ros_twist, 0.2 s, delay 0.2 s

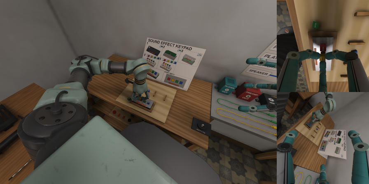R 479 -107 341, 6 87 -49, 90 16 40, 142, tips 0 -82 147, 71 41 147, -71 41 147. L 401 271 55, 1 -1 -100, 78 63 0, 15, tips 0 15 133, 15 -8 133, -13 -8 133. Base. Camera 87 47 570, 51 39 -76, 60 -80 0

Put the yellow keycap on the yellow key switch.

right_twist: {linear: {x: 0.000, y: 0.000, z: 0.000}, angular: {x: 0.00, y: 0.00, z: 0.00}}
right_gripper: {position: 0.142}
right_thumb: {thumb_x: 0.000, thumb_y: 0.000, thumb_z: 0.000}
right_index: {index_x: 0.000, index_y: 0.000, index_z: 0.000}
right_middle: {middle_x: 0.000, middle_y: 0.000, middle_z: 0.000}
left_twist: {linear: {x: 0.000, y: 0.002, z: -0.017}, angular: {x: 0.00, y: 0.00, z: 0.00}}
left_gripper: {position: 0.000}
left_thumb: {thumb_x: 0.000, thumb_y: 0.000, thumb_z: 0.000}
left_index: {index_x: 0.000, index_y: 0.000, index_z: 0.000}
left_middle: {middle_x: 0.000, middle_y: 0.000, middle_z: 0.000}
cmd_vel: {linear: {x: 0.000, y: 0.000}, angular: {z: 0.00}}
